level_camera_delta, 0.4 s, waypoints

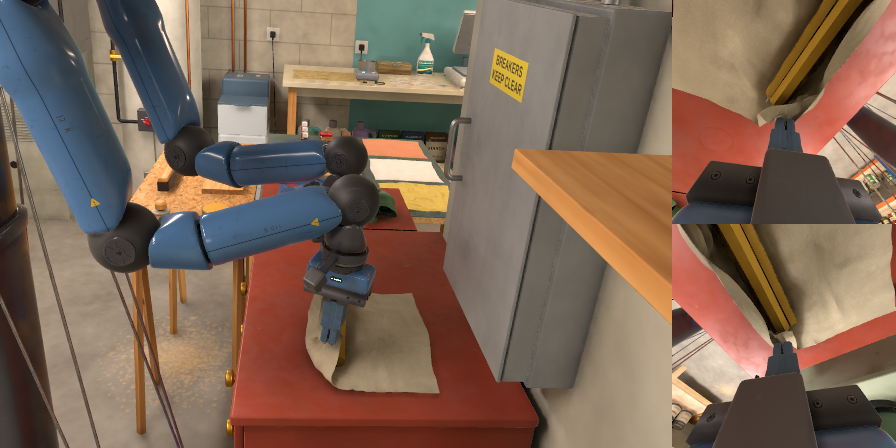R 25 534 801, -9 100 0, 95 8 -29, 2. L 16 533 998, -9 100 -1, -92 -9 -39, 2. Base. Camera 1530, 2 40 92, 100 -6 0

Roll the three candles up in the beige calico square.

R505502500500496501502 L504502501499504501498 B500500500
